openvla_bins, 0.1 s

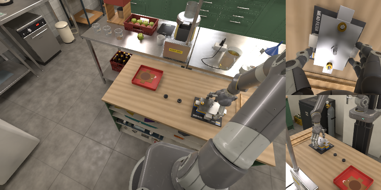R 498 86 898, -6 54 84, 16 -82 54, 151, tips 0 -79 173, 30 77 178, 0 95 176, -30 66 178. Base. Camera 1730, 0 -55 -83

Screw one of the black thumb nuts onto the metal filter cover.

128 128 128 128 128 128 247 128 128 129 128 128 128 128 128 128 128 127 128 128 128 128
